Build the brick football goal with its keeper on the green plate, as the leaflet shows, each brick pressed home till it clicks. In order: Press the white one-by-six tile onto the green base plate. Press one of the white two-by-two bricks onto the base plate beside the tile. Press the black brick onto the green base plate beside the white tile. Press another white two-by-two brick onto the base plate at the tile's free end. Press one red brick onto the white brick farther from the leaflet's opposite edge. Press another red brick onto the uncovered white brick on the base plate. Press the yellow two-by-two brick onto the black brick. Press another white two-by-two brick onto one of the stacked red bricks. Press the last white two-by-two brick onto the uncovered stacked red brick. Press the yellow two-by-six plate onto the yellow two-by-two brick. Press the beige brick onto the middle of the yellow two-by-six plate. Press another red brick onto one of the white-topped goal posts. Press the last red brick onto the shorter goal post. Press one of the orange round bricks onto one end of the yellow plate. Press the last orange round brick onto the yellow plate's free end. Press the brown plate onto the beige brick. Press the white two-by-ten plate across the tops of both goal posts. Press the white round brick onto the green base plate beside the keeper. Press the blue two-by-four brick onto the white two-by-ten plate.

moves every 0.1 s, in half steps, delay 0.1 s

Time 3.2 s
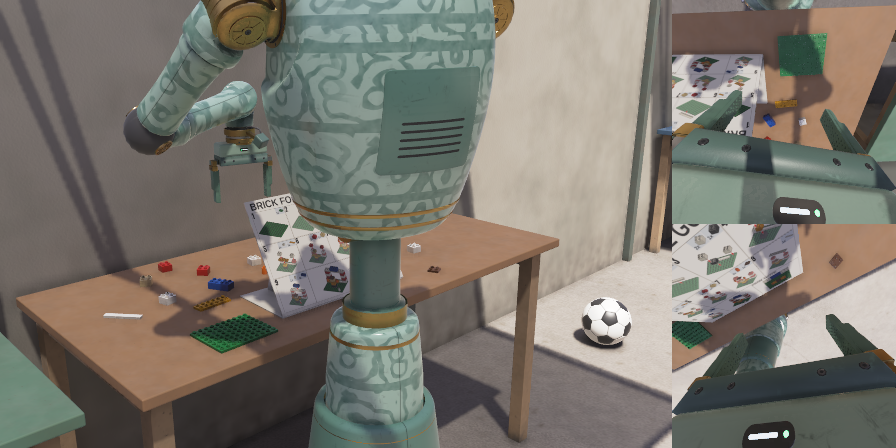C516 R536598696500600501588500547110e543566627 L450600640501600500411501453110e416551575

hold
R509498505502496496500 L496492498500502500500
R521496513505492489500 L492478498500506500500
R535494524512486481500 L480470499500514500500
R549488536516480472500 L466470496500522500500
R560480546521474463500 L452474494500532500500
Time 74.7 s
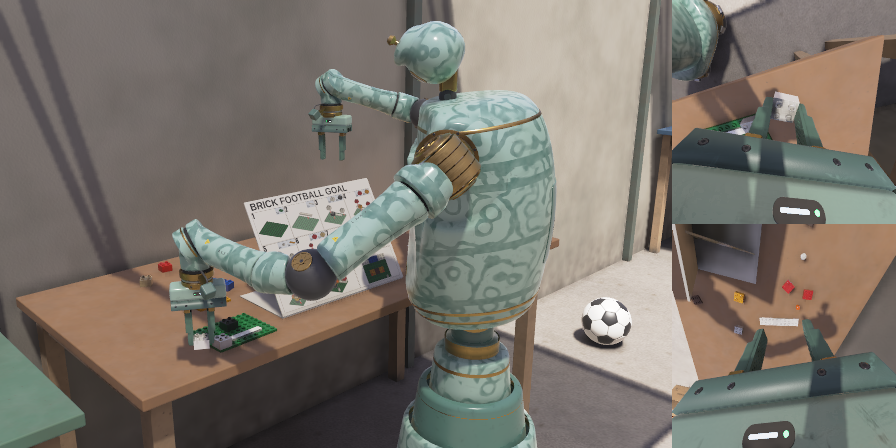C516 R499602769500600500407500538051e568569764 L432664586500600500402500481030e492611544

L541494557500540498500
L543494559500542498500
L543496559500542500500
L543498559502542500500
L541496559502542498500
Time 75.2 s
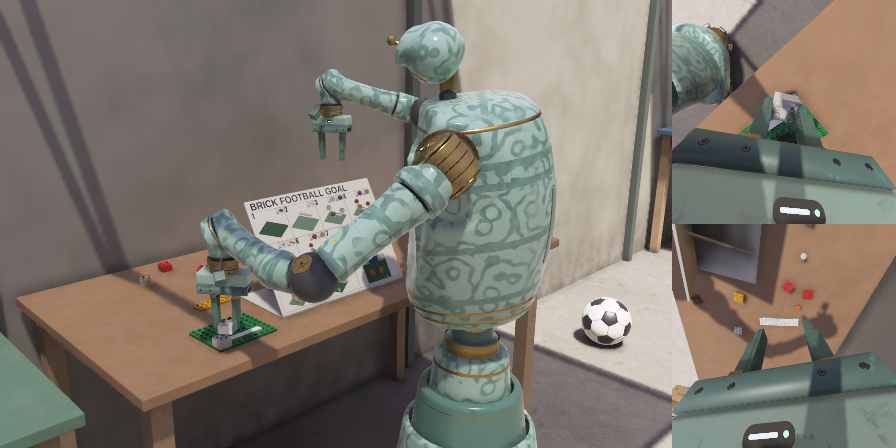C516 R499602769500600500407500538051e568569764 L445662604499600500403500524030e493615549

L542498561500542498500
L542502561500542500500
L543506559500542500500
L543510557502540500500
L535516548502534500500e510520535
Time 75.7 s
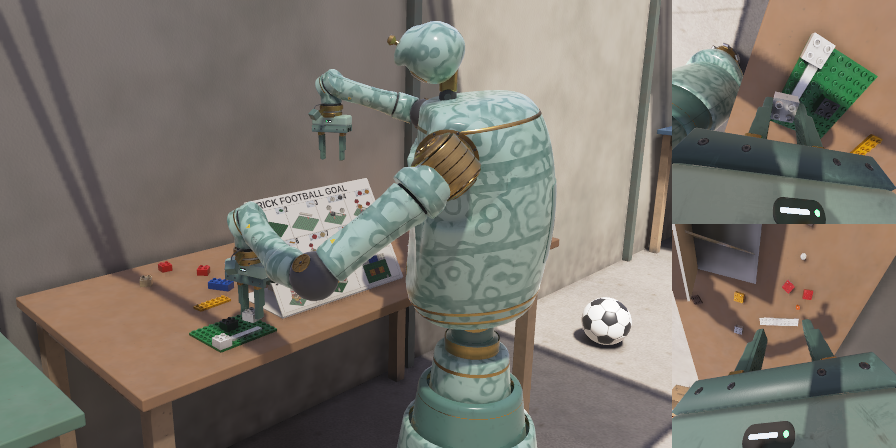C516 R499602769500600500407500538051e568569764 L456663619500600500418500557030e492617556

L527520538500526500500
L519524525500516500500
L510524512500510500500
L505518503
L500510500
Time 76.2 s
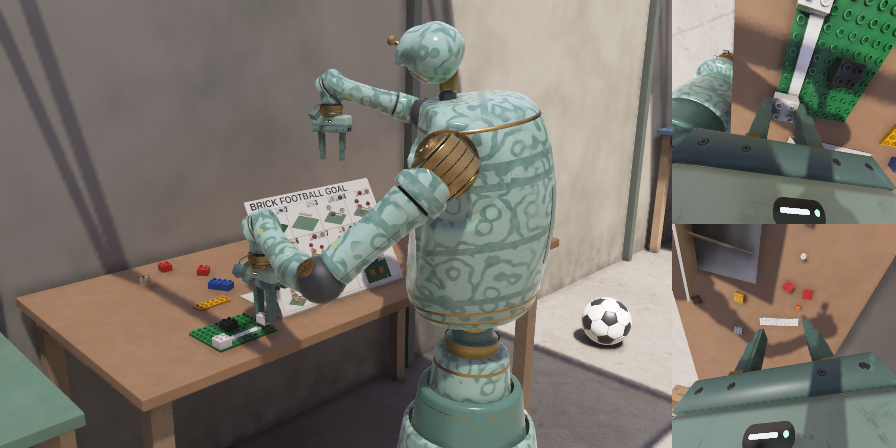C516 R499602769500600500407500538051e568569764 L461669627500600500430500571030e496621563

L500506500
hold
hold
hold
L503502508
L506502513
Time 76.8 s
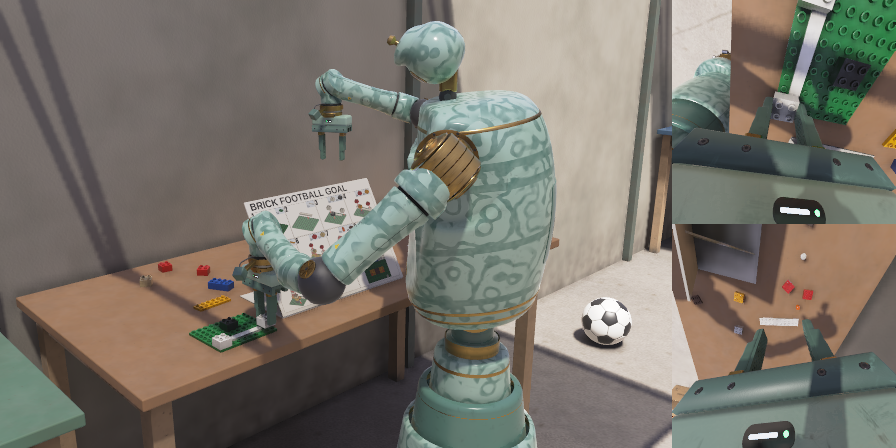C516 R499602769500600500407500538051e568569764 L461671627500600500430500571030e496622564

L506502511
L503502504
L500502500
L500502498
hold
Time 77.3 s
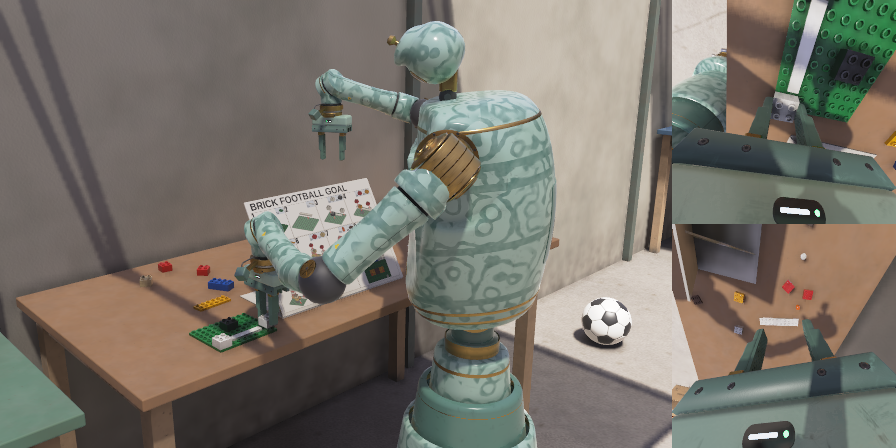C516 R499602769500600500407500538051e568569764 L462671629500600500430500571030e496622565

L502500500
hold
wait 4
L498504498
L495510497
L500514498
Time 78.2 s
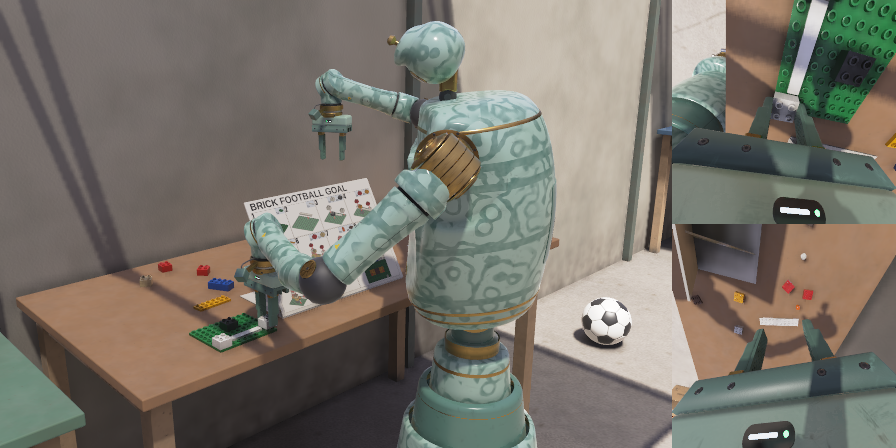C516 R499602769500600500407500538051e568569764 L461673628500600500430500571030e496622565

L502516500
hold
hold
hold
R496512503500502500500 L502504500
